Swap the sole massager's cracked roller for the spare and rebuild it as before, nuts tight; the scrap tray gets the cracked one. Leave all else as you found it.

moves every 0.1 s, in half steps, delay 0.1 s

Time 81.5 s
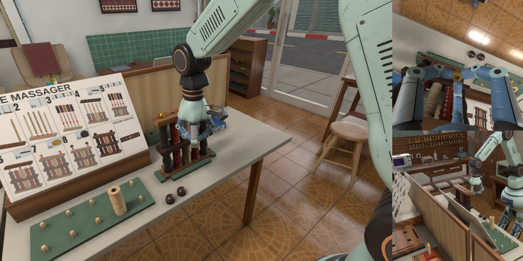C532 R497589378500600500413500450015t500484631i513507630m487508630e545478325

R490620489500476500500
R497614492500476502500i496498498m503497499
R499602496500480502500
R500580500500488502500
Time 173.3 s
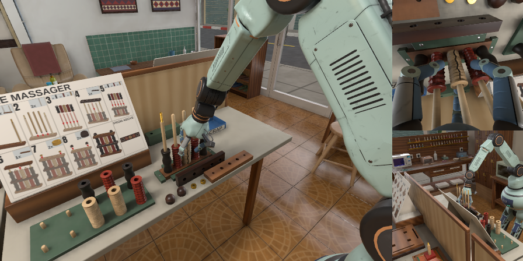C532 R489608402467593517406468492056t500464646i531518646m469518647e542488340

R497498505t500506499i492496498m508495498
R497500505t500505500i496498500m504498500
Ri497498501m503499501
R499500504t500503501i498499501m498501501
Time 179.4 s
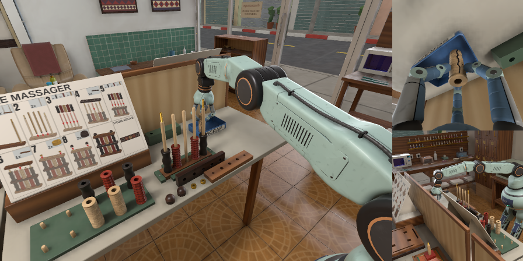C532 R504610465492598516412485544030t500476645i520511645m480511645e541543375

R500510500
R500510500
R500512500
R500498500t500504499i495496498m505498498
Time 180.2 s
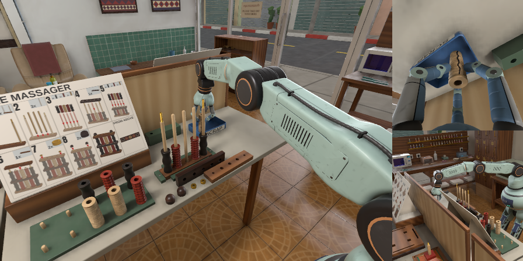C532 R504611465492598516412485544029t500477646i520510645m481511645e541543375

hold
Rt500502499i497498499m502498499
Rt500501500i499500500m501500500
Rt500498500i502501500m498501500
Rt500496500i504502500m497502500
Rt500492500i507504500m492504500
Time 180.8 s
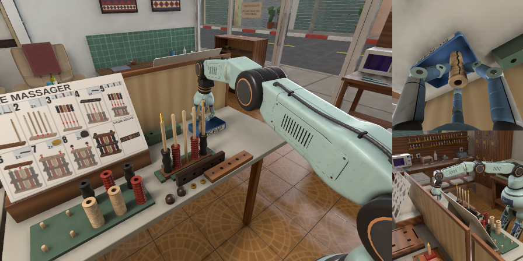C532 R504611465492598516412485544031t500476646i521511645m480512646e541543375

Rt500492501i507505501m492504501
hold
Ri503503501m497502501
Rt500499500
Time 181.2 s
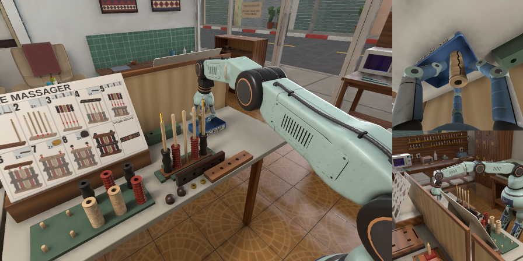C532 R504611465492598516412485544048t500467646i528515646m472516646e541543375

Rm499501500
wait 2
R500482500
R500462500
R500448500
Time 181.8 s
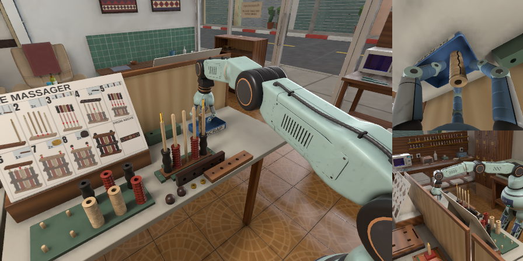C532 R504610465492598516412485544051t500466646i529517646m471517646e541543375

R500442498t500494500i505503500m495503500
R495424491500498502500
R488408475500494502500t500495500
R476408451500492502500
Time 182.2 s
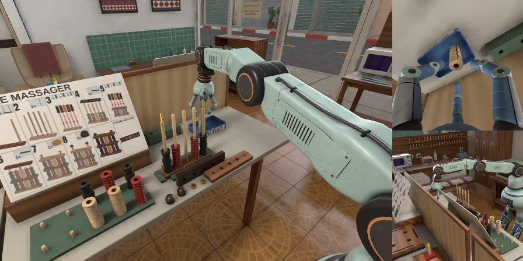C532 R503594464491598517411484543061t500461646i533519647m467519647e541533372

R466414432500492502500i501501500
R457424417500490502500
R452434408500490502500
R451446402501488504500
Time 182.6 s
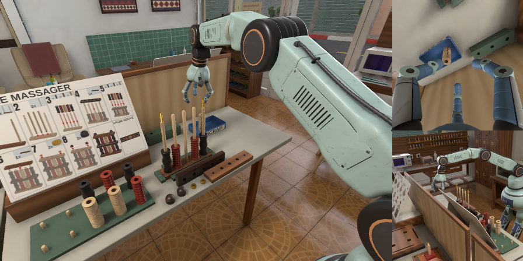C532 R496578451488598517409482538063t500460646i534520647m466520647e540513362

R451452400501488504500
R448456399501488504500
R448462397503488504500
R448466397500490502500
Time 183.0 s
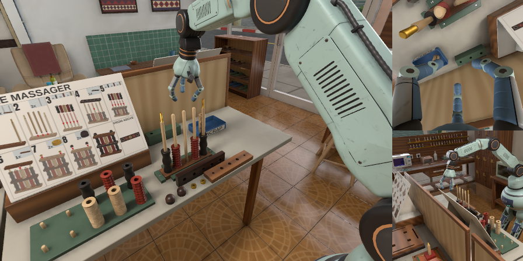C532 R485567429484597517407479529063t500460646i534520647m466520647e540494346

R446468397500490502500
R446472397501490504500
R446474397501490504500
R446478395500490502500
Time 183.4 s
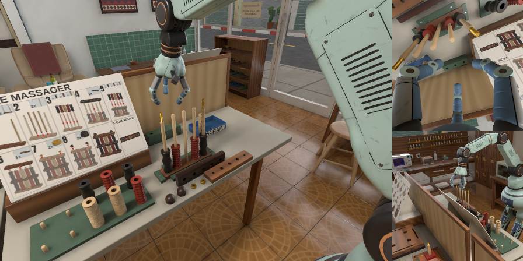C532 R473560407480596518405476522063t500460646i534520647m466520647e541483331

R445482393500490502500
R445490391501490504500
R445498393501488504500
R446508395501486504500
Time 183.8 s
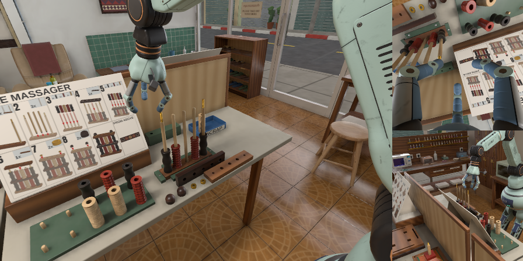C532 R461557383477596518404474514063t500460646i534520647m466520647e542478320

R446520395503486504500
R451540402503486506500
R454560410503486506500
R460580423503488504500
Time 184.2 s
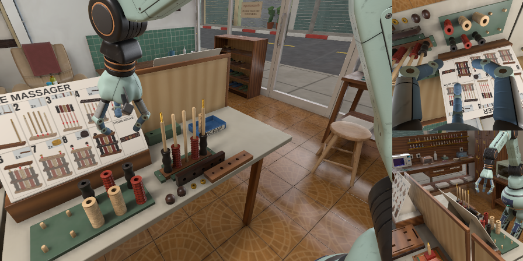C532 R450561361472594518404471504063t500460646i534520647m466520647e541476313

R471596440503488504500
R482608460501488504500
R490608477501490504500
R497590492503494504500
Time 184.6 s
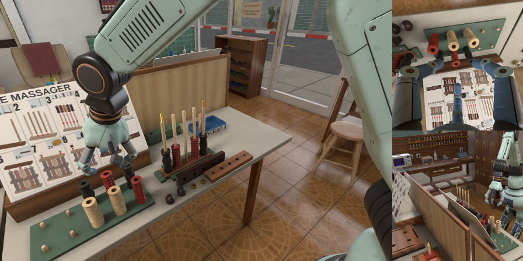C532 R442584347468593517405469494063t500460646i534520647m466520647e530481313

R500562498
R502532500
hold
hold
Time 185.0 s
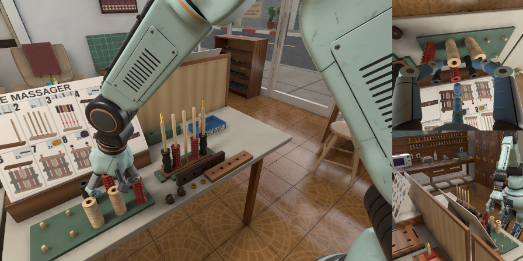C532 R442595346467593517406468492063t500460646i534520647m466520647e527483314

R500500500
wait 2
R500522502500498500500
R502546502
R502554502
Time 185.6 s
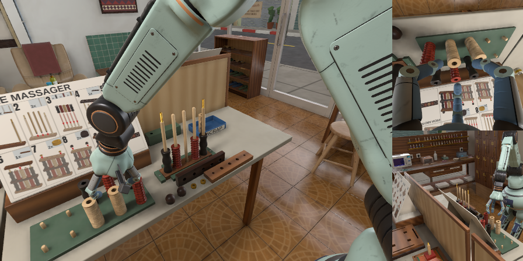C532 R442597346466593517406467491063t500460646i534520647m466520647e526484315

R502550500
R500540500
R500530500
R500516500t500504499i495497499m505497499
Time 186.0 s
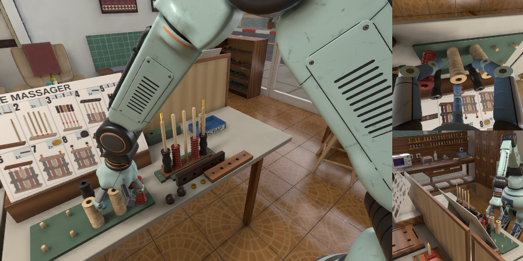C532 R442608347467593517406468491063t500460646i534520647m466520647e521488317

R498506502t500505500i496498500m504498500
Ri496498500m504498500
R497500505t500501500
Rt500504499i494496499m506496499
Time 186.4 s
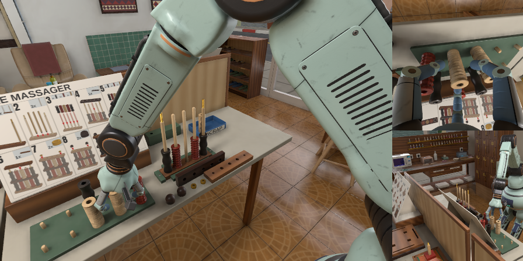C532 R442610347466593517406468491055t500465646i531518646m469518646e520490318

R497500505t500504500i496498500m504498500
Ri497498500m504498500
R499500504t500503501i497498501m503498501
R499500504t500504500i497498500m503498500
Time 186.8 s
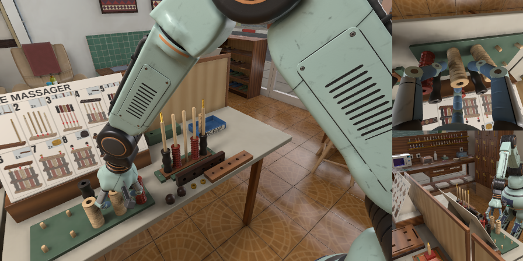C532 R441610348466593517406467491046t500468646i526516646m474515646e520490318

R499500504t500504500i496498500m504498500
R498500502i499500500m501500500
Rt500503499i496497498m504497498
Rt500502500i499499500m501499500
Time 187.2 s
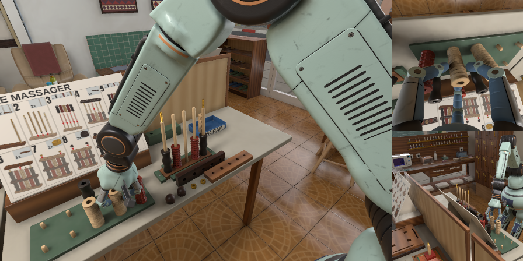C532 R441610349466593517406468491035t500474646i522513646m478512646e519490318

Rt500502499i497498499m503498499
Rt500505499i494496498m506496498
Rt500506498i491495497m509495497
Rt500506498
Rt500506498
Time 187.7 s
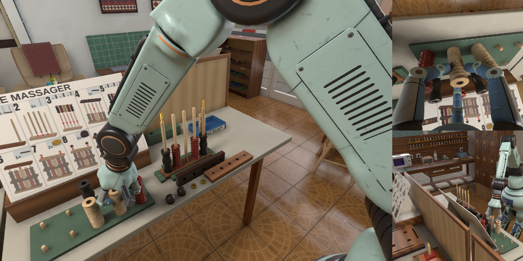C532 R441610349466593517406467491031t500476646i520511645m480511645e519490318

hold
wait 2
R498490500
R498478500
R500458500
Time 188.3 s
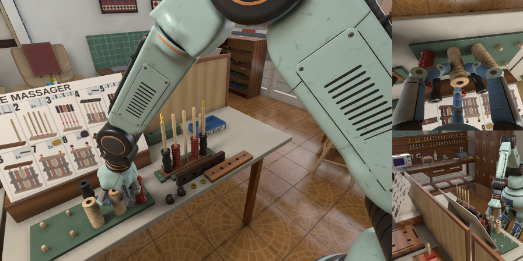C532 R441609349466593517406468491030t500476646i520511646m480511646e520490318

R502440502500500498500
R505420505
R514404510497500496500
R532396524497500492500
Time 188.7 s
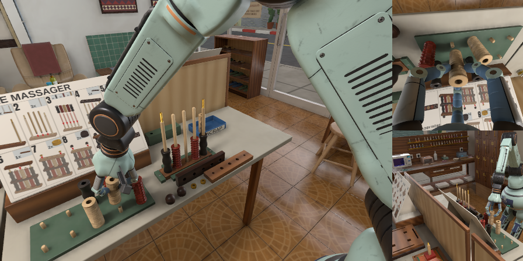C532 R441597349467593517406468491029t500477645i520511646m481511645e526485316

R550400537497500492500
R568412548497500492500
R579424557497500492500
R581432565497500492500
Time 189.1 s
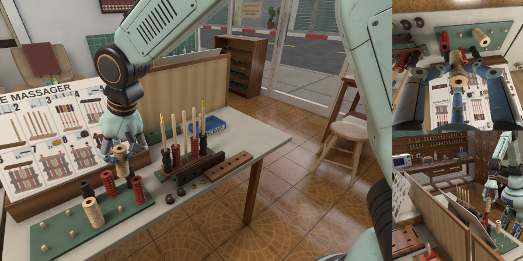C532 R452576356471595515404472492029t500477645i520511646m481511645e539477314

R579434571497500492500
R572438578497500492500
R567440585497500492500
R562440592499502492500
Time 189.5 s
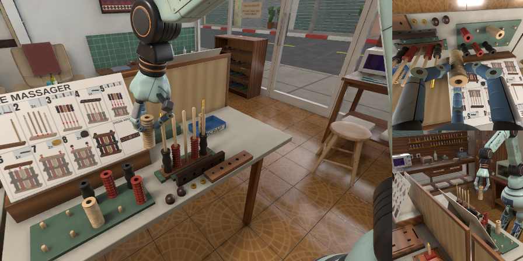C532 R469561371476596512403476492029t500477645i520511646m481511645e549473314

R555442595499502492500
R551446599497500492500
R547454598497500492500i493495497m507497497
R539474583499500492500
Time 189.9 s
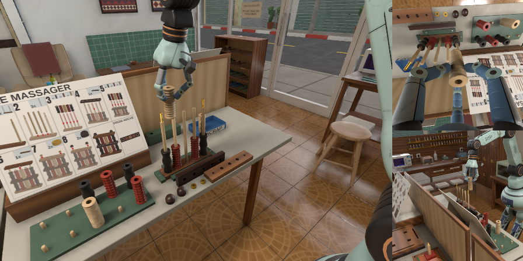C532 R481548390480598510402481493029t500477645i520511646m481511645e550475320

R530496562
R515518532501502496500
R506530513
R500522502500500500500
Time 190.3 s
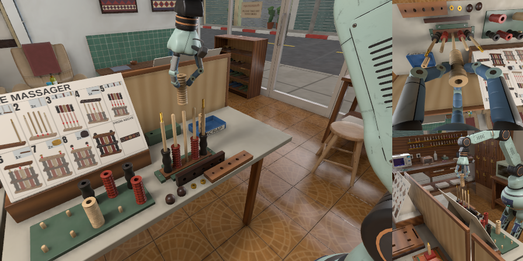C532 R488546404484598509401485493029t500477645i520511646m481511645e548479328

hold
hold
hold
R500502498
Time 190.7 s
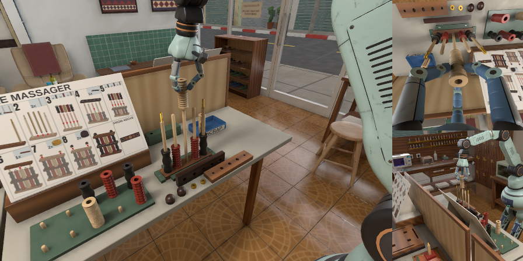C532 R488549404484598509401485493029t500477645i520511646m481511645e547479328

hold
R500500500
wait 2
R502504500
R502510500
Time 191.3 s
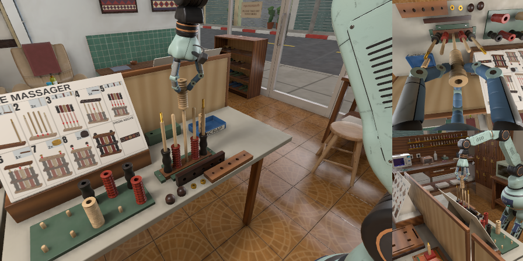C532 R488549404484598509401485493029t500477645i520511646m481511645e547479328

R502512500
R500512500
R500510500
R500510500500500502500
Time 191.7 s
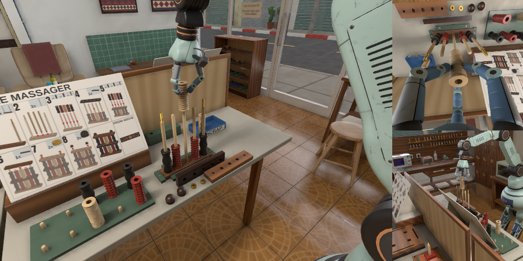C532 R488552404484598509401485493029t500477645i520511646m481511645e547479328

R502510500
R502512500
R500508500
hold
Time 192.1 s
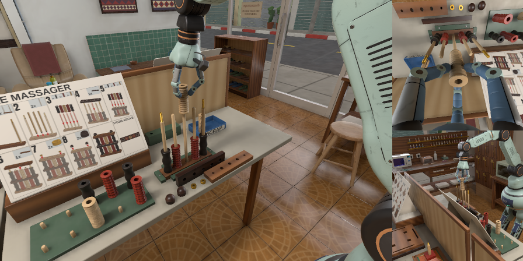C532 R488554404483598509401484493029t500477645i520511646m481511645e547479328

R500500500
hold
hold
R500516500
R500540500
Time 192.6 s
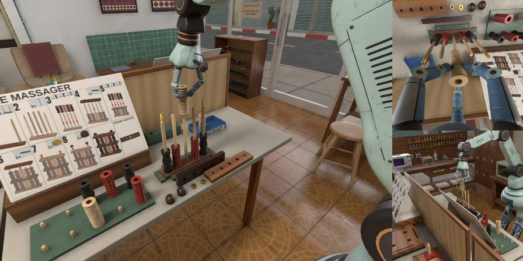C532 R488556404483598509401484493029t500477645i520511646m481511645e547479329

R500560500
R500570500
R502574498
R502572498502500502500
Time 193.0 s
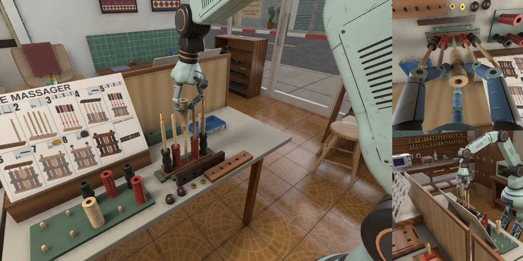C532 R488570404484598509401484493029t500477645i520511646m481511645e545481331

R502566498503500508500
R502556498506500515500
R504552497509500519500
R504550497509500519500
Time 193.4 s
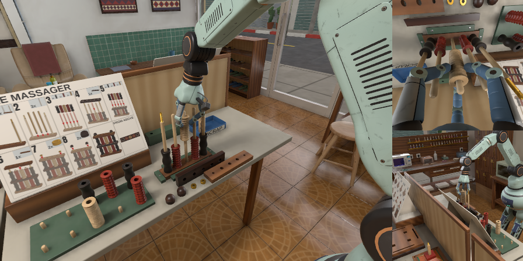C532 R488582404476596512403477493029t500477645i520511646m481511645e545482333

R502554500508502515500
R502554500505502509500
R502558500503500506500m506495497
R502558500
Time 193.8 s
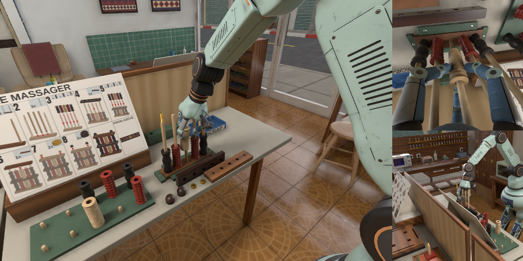C532 R488596404467593517405468492029t500477645i520511646m481511646e545484336

R502554500
R500548500
R500538500
R502528500t500504499
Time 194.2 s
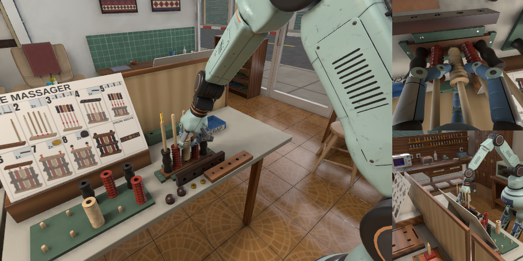C532 R488606404467593517406468492029t500477645i520511646m480511646e542488340

R500516500t500502500i497498499m504498499
Rt500499500i501500500m500500499
Rt500498500i502501500m498501500
Ri502501500
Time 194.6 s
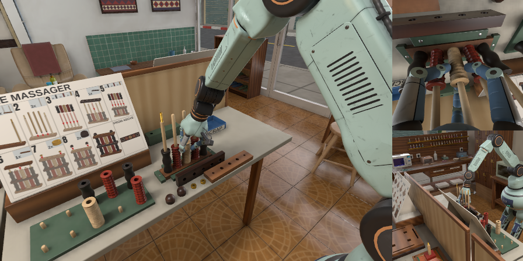C532 R488608404467593517406468492033t500475645i521512646m478513646e541489341

Rt500499500
hold
Rt500497500i504503500m498501500
R502500498t500499500i502502500m500500499
R501500496t500493501i508506501m494504500
R501500496t500496501i505504501m497502500
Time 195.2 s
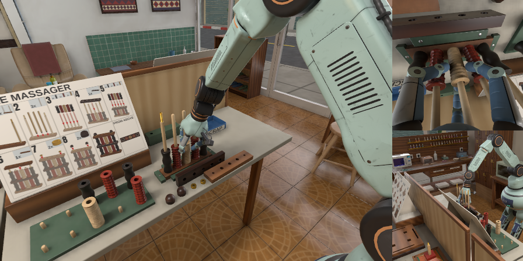C532 R489608404467593517406468492037t500473645i523513646m477513646e542489341

R503500495t500491501i509506501m492505501
R503500495t500497500i505503500m497501500
R503500495t500493500i508505500m493504500
R501498496i504502500
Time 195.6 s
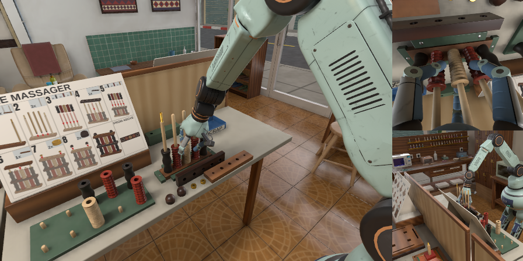C532 R489608403467593517406468492053t500466646i531518646m471517647e542489340

R502498498i502501500m496502500
hold
Ri499500500
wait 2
R500486500
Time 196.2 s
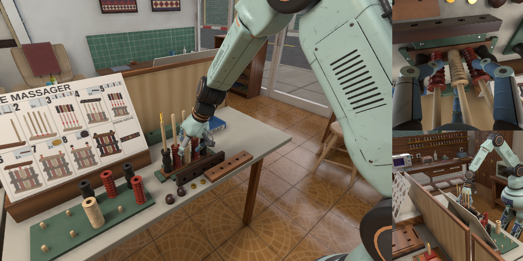C532 R490608402467593517406468492062t500461646i534520646m466519646e542488340

R500462500
R500436500
R500420500
R500412500
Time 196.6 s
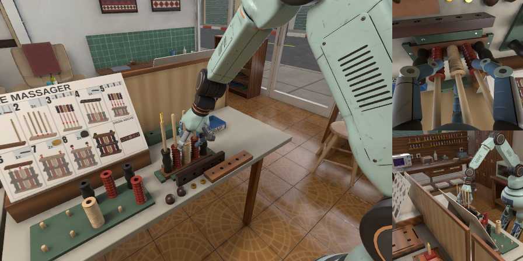C532 R490600403467593518406468492062t500461646i534520646m466519646e544485337

R498412500
R498410502
R500410502
R500414502
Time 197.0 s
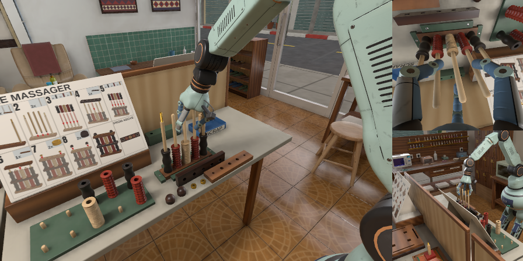C532 R490578403467593518406468492062t500461646i534520646m466519646e551477327

R498414500t500501500m501500500
R501432496496508499500t500507500i494496500m506497500
R508460489489518496500t500504499i496497499m505497499
R518498473483532492500t500504500i496498500m504498500
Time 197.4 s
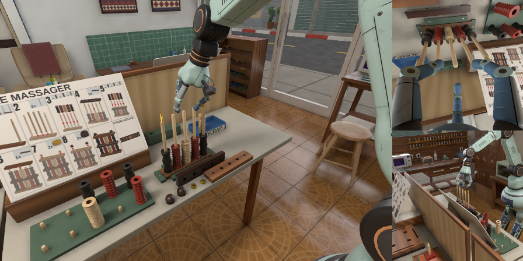C532 R490563402468593517405468494059t500463646i533519646m468519646e553475323

R530534455480546491500t500504500i496498500m504498500
R535568450478552487500
R532590455478554485500t500504500i497498500m503498500
R516608473480552485500t500501500m502498500
